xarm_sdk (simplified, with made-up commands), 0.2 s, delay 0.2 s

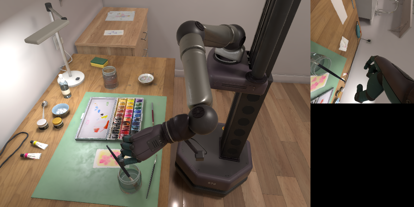R 360 652 990, 76 -35 -55, 42 91 0, 31, tips 16 15 107, 16 79 108, 6 44 74, -10 40 66, -22 39 59. Camera 193 1022 1518, 17 -73 -67, -97 -22 0
arm.set_servo_cartesian([359.9, 652.3, 990.1, -179.5, 56.6, 155.5])
arm.set_gripper_position(274)
arm.move_thumb(15.6, 15.4, 107.1)
arm.move_index(15.8, 78.8, 107.8)
arm.move_middle(6.5, 43.9, 73.8)
arm.move_ring(-10.2, 40.2, 66.4)
arm.move_little(-21.7, 39.3, 59.1)

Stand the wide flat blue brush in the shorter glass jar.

finish()
